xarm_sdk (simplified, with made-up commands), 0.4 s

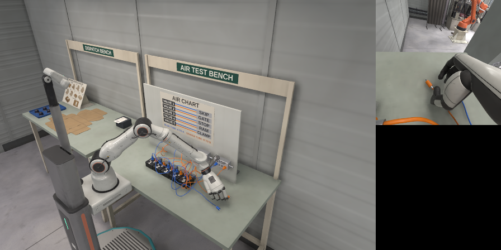R 522 -606 875, 32 -19 -93, -51 -86 0, 14, tips 24 42 154, 24 92 157, 9 61 105, -14 57 94, -30 55 85. Base. Camera -578 -1274 2063, 67 58 -46, 65 -76 -2
arm.set_servo_cartesian([522.1, -606.4, 874.9, 179.9, -21.9, -30.8])
arm.set_gripper_position(87)
arm.move_thumb(24.4, 41.5, 154.3)
arm.move_index(24.4, 92.3, 156.7)
arm.move_middle(8.6, 61.3, 104.7)
arm.move_ring(-14.1, 57.0, 93.8)
arm.move_little(-30.2, 55.3, 84.6)
base.move(0.0, 0.0, 0.0)

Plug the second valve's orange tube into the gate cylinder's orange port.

arm.set_servo_cartesian([547.6, -616.9, 858.1, 180.0, -21.7, -34.5])
arm.set_gripper_position(86)
arm.move_thumb(24.0, 41.2, 154.3)
arm.move_index(24.2, 92.1, 156.6)
arm.move_middle(8.4, 61.8, 104.8)
arm.move_ring(-14.2, 57.6, 93.8)
arm.move_little(-29.8, 55.3, 84.4)
